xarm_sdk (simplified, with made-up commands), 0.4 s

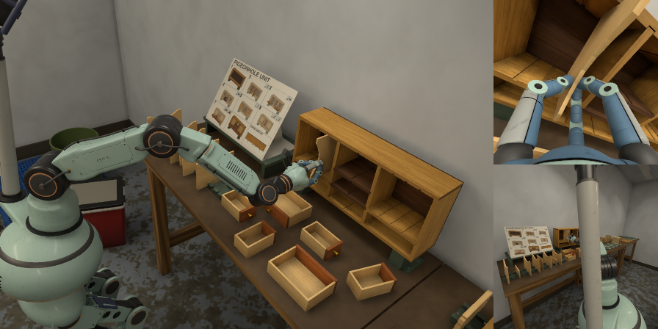R 639 -517 198, 99 -14 6, -14 -99 2, 1, tips 0 -12 146, 4 5 146, -6 5 145. Base. Camera -356 -1050 943, 62 54 -57, 68 -73 6
arm.set_servo_cartesian([639.0, -516.7, 198.4, 16.4, -86.7, 155.4])
arm.set_gripper_position(7)
arm.move_thumb(0.0, -11.6, 146.4)
arm.move_index(4.4, 4.7, 145.5)
arm.move_middle(-6.2, 4.7, 144.7)
base.move(0.0, 0.0, 0.0)

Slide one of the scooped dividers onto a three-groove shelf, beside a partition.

arm.set_servo_cartesian([677.7, -523.5, 197.5, 15.9, -86.7, 155.6])
arm.set_gripper_position(56)
arm.move_thumb(0.0, 7.5, 135.3)
arm.move_index(-13.9, -9.2, 130.3)
arm.move_middle(11.8, -7.0, 130.9)
